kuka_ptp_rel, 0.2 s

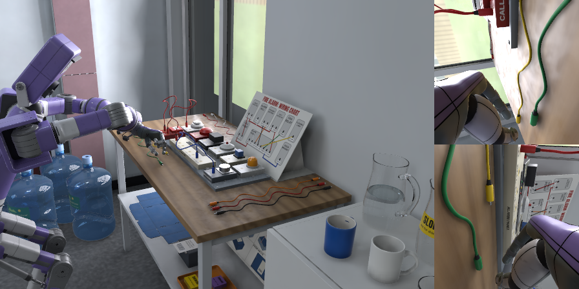R joints 135 -2 -115 79 52 -108 57, 602 -64 853, 0 -86 -52, 100 0 0, 7, tips 15 31 124, 15 63 125, 7 44 74, -10 41 66. L joints 112 53 -84 106 15 -99 27, 602 371 853, 1 86 -51, -100 1 0, 6, tips 15 -31 124, 16 -62 125, 6 -43 74, -10 -40 66. Torso joints 267. Base. Camera 56 -1699 1552, 42 83 -36, 89 -45 1

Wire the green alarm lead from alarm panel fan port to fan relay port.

R: PTP_REL {A1 -2.53, A2 -0.26, A3 1.06, A4 -1.43, A5 -2.61, A6 -1.08, A7 -1.25}
R: GRIP(7.0)
L: PTP_REL {A1 -1.01, A2 -0.39, A3 -0.86, A4 -0.64, A5 -1.30, A6 0.67, A7 0.83}
L: GRIP(6.6)
SET_torso({t1 1.3})
